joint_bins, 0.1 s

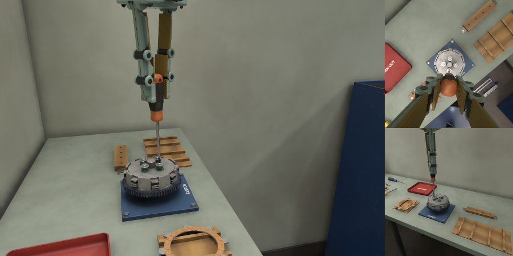R joints 1 30 103 0 45 9, 775 -12 268, 2 0 -100, -17 -99 0, 31. Torso joints 153. Base. Camera 429 524 395, 42 -85 -32, -90 -44 0

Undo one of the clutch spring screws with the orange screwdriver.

128 128 128 128 128 101 31 128 128 128 128
